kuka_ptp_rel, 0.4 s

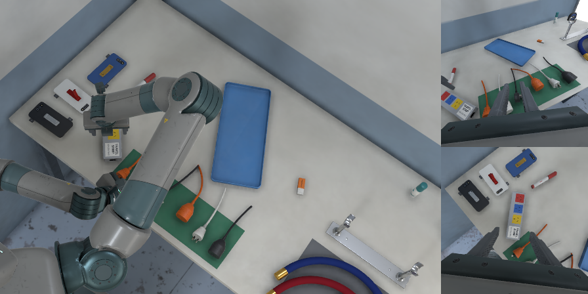R joints -52 137 25 123 78 -43 85, 551 -333 153, 23 -4 -97, -17 -99 0, 84. L joints 68 -19 -98 106 27 -68 63, 335 -412 162, 26 -72 -64, -94 -35 0, 30. Torso joints 748. Camera -221 -284 1699, 37 -22 -90, -28 -95 12

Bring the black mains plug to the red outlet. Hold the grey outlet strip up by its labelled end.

R: PTP_REL {A1 -1.13, A2 -0.01, A3 0.14, A4 -0.19, A5 -1.29, A6 0.19, A7 0.89}
L: PTP_REL {A1 -0.19, A2 0.05, A3 -0.88, A4 -0.35, A5 -0.60, A6 0.67, A7 0.53}
SET_torso({t1 -34.7})
